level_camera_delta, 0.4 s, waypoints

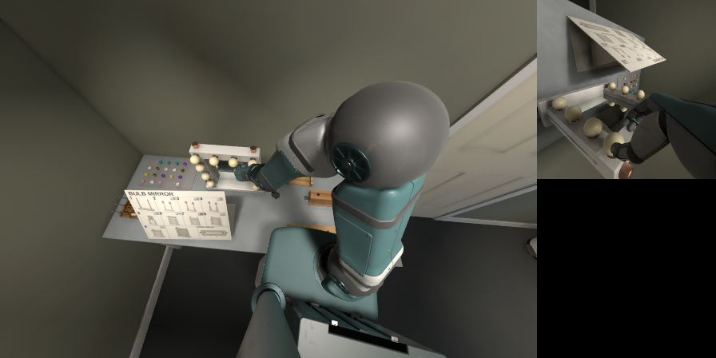R -76 626 383, 12 64 76, -96 26 -6, 33, tips 15 23 124, 21 71 125, 4 72 125. Base. Head 12 62. Camera 948, 0 88 47, 100 0 0

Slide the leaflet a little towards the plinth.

R455492479463530516502t500498500i500501500m500499500 B500500500
